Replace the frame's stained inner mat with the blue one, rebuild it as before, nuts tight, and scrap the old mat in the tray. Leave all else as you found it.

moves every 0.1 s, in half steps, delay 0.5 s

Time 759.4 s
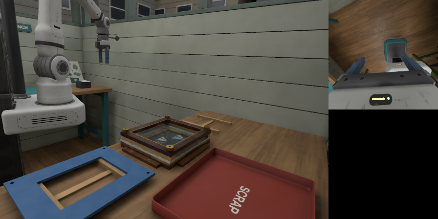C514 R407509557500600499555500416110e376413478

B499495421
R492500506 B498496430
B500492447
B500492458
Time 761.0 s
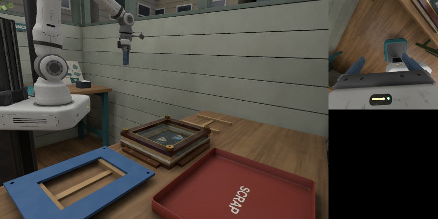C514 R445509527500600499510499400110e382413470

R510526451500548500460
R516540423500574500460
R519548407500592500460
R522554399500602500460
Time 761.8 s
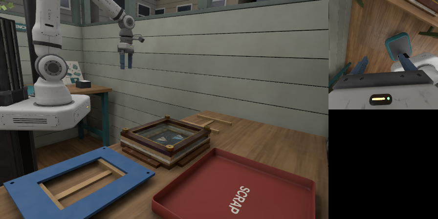C514 R448515515499600500470499405087e381413469

R522556395498606500500
R522554395498604498500
R522556393498604498500
R522556393498604500500
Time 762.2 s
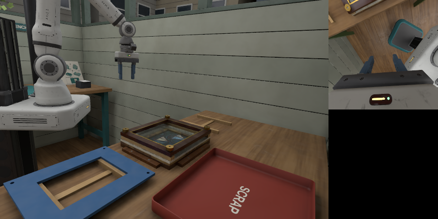C514 R453528491499600500409499459046e384413467

R522556393498604500500
R522556393498604500500
R522556393498604500500
R524556396498602500500
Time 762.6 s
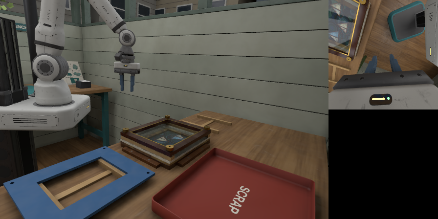C514 R457539472499600501403499525036e391414466

R522554401498598498500
R516542419498580498500
R513530441498556500500
R508516469498530500500
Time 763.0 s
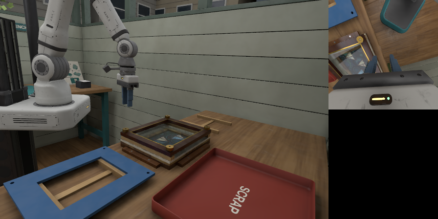C514 R462552447499600501455499590036e408418458

hold
hold
hold
R494516500
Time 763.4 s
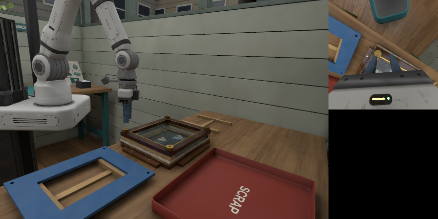C514 R465560431500600501508499600036e417423450

R488532497
R490536497
R496530500
R498518500
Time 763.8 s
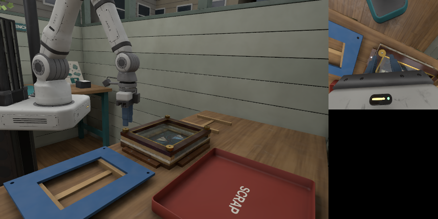C514 R466562429500600500517500599036e420424447

hold
hold
hold
R500500500500500500482
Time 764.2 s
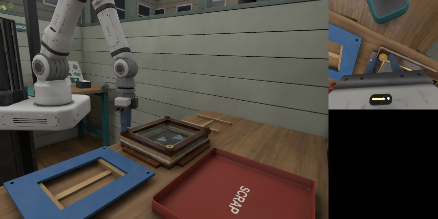C514 R464568429500600500516500599036e424427445

hold
hold
hold
hold
hold
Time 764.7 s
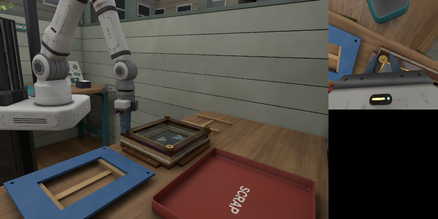C514 R464569428500600500516500599036e425428444

R500500500500492500493
R500500500498454500504
R500500500498412500500
R500500500498390500500
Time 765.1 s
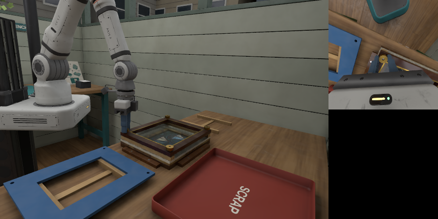C514 R464569428500600500516500599024e425428444

R500500500500386500500
R500500500500384500500
R500500500500384500500
R500500500500384500500
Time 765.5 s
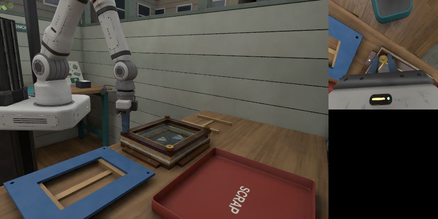C514 R464569428500600500485500599024e425428445

R500500500498386500500
R500500500498386500500
R500500500500384500500
R500500500500384500500
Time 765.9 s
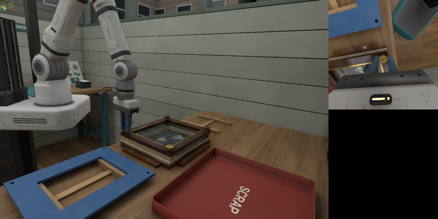C514 R464569429500600500423500564024e425428445

R500500500500384500500
R500500500500384500500
R500500500498386500500
R500500500498386500500
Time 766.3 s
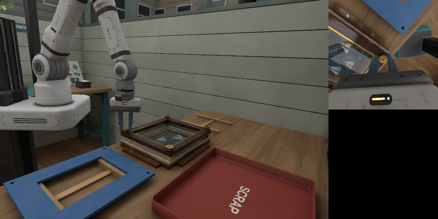C514 R464569429500600500401500486024e425428445

R500500500500384500500
R500500500500384502500
R500500500498384500500
R500500500498386500500
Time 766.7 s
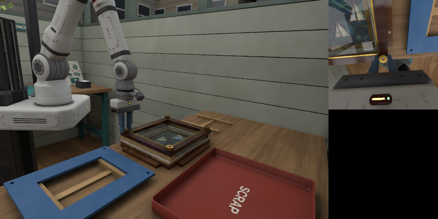C514 R464569428500600500453500412024e425428444

R500500500500386500500
R500500500500384500500
R500500500498384500500
R500500500498386500500
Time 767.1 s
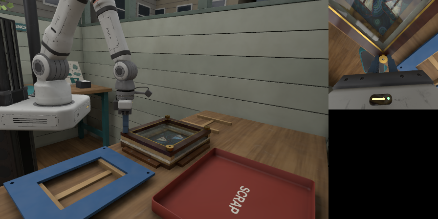C514 R464569428500600500534500406023e425428444

R500500500500386500500
R500500500500384500500
R500500500500384500500
R500500500500386500500
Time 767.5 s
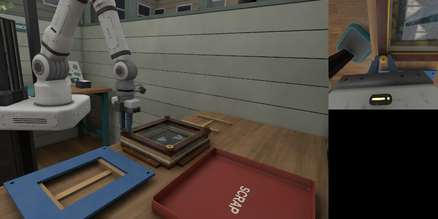C514 R464569428500600500593500462023e425428445

R500500500500394500500
R500500500500430500500
hold
hold
